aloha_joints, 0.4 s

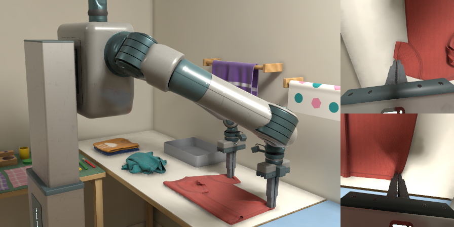R joints 56 44 -83 87 66 -72 -44, 596 -310 15, 0 0 -100, 100 -1 0, 4. L joints 75 2 -116 55 92 -59 -34, 673 -1 14, 0 -1 -100, -100 0 0, 3. Torso joints 819. Base. Camera -459 -1207 631, 54 82 -20, 83 -55 1
[1.301, 0.035, -2.030, 0.964, 1.602, -1.026, -0.590, 0.03, 0.978, 0.762, -1.452, 1.510, 1.149, -1.253, -0.775, 0.03, 0.819, 0.000, 0.000, 0.000]

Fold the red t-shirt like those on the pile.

[1.328, 0.054, -2.047, 1.047, 1.563, -1.013, -0.513, 0.01, 0.968, 0.783, -1.454, 1.553, 1.114, -1.232, -0.753, 0.01, 0.819, 0.000, 0.000, 0.000]
